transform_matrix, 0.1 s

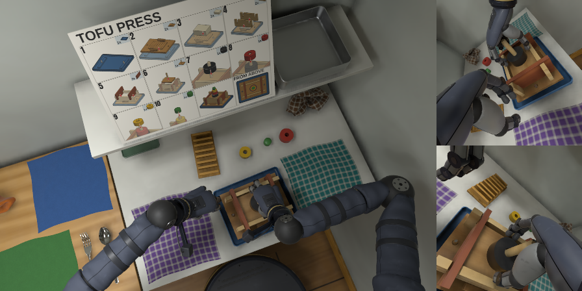R 430 -94 115, 0 -2 -100, 100 0 0, 68, tips 15 5 124, 24 88 126, 6 88 125, -10 40 66, -22 39 59. L 457 75 163, 0 0 -100, -12 99 0, 26, tips 15 -27 124, 24 -67 126, 7 -67 125, -10 -40 66, -22 -39 59. Base. Camera 341 84 1180, 28 -11 -96, -33 -94 1
right matrix: -0.004 1.000 0.002 0.430 1.000 0.004 -0.015 -0.094 -0.015 0.002 -1.000 0.115; gripper: 0.068; thumb: 0.015 0.005 0.124; index: 0.024 0.088 0.126; middle: 0.006 0.088 0.125; ring: -0.010 0.040 0.066; little: -0.022 0.039 0.059
left matrix: -0.993 -0.122 0.001 0.457 -0.122 0.993 0.001 0.075 -0.001 0.001 -1.000 0.163; gripper: 0.026; thumb: 0.015 -0.027 0.124; index: 0.024 -0.067 0.126; middle: 0.007 -0.067 0.125; ring: -0.010 -0.040 0.066; little: -0.022 -0.039 0.059
base: 0.000 0.000 0.000

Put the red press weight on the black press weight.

right matrix: -0.004 1.000 0.002 0.430 1.000 0.004 -0.015 -0.094 -0.015 0.002 -1.000 0.119; ring: -0.010 0.039 0.066; little: -0.021 0.039 0.059
left gripper: 0.025; thumb: 0.015 -0.026 0.124; ring: -0.010 -0.040 0.065; little: -0.021 -0.039 0.059
